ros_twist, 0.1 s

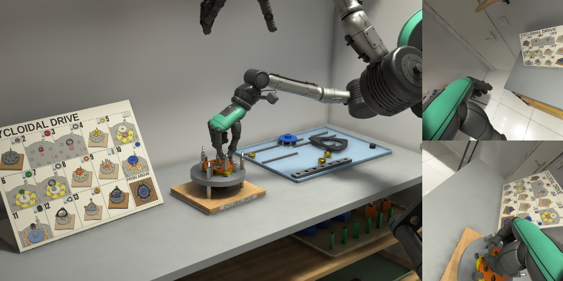R 542 -275 938, 1 0 -100, 87 49 1, 1, tips 16 35 124, 17 57 126, 6 45 62, -10 43 56, -22 42 51. L 540 188 1366, 0 1 -100, -100 0 0, 96, tips 15 12 123, 21 -106 124, 4 -106 125, -13 -107 122, -28 -104 102. Base. Camera 624 1384 1572, -3 -94 -34, -100 3 0

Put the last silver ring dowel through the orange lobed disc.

right_twist: {linear: {x: 0.000, y: 0.000, z: -0.020}, angular: {x: 0.00, y: 0.00, z: 0.00}}
right_gripper: {position: 0.000}
right_thumb: {thumb_x: 0.000, thumb_y: 0.000, thumb_z: 0.000}
right_index: {index_x: 0.000, index_y: 0.000, index_z: 0.000}
right_middle: {middle_x: 0.000, middle_y: 0.000, middle_z: 0.000}
right_ring: {ring_x: 0.000, ring_y: 0.000, ring_z: 0.000}
right_little: {little_x: 0.000, little_y: 0.000, little_z: 0.000}
left_twist: {linear: {x: 0.000, y: 0.000, z: 0.000}, angular: {x: 0.00, y: 0.00, z: 0.00}}
left_gripper: {position: 0.096}
left_thumb: {thumb_x: 0.000, thumb_y: 0.000, thumb_z: 0.000}
left_index: {index_x: 0.000, index_y: 0.000, index_z: 0.000}
left_middle: {middle_x: 0.000, middle_y: 0.000, middle_z: 0.000}
left_ring: {ring_x: 0.000, ring_y: 0.000, ring_z: 0.000}
left_little: {little_x: 0.000, little_y: 0.000, little_z: 0.000}
cmd_vel: {linear: {x: 0.000, y: 0.000}, angular: {z: 0.00}}
